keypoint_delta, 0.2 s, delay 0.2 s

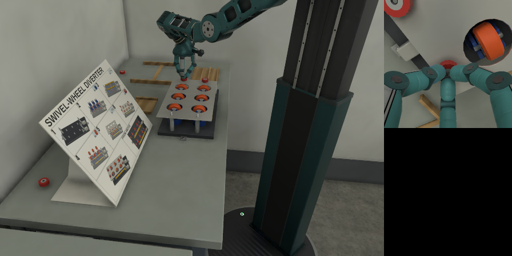R -32 520 1227, -1 100 1, -93 0 -36, 6, tips 0 -13 153, 10 6 151, -9 5 151. Base. Camera 632, 0 55 84, 100 -1 0

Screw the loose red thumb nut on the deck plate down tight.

R499497502509500502496500495t500500500i504502504m494503504 B500500500
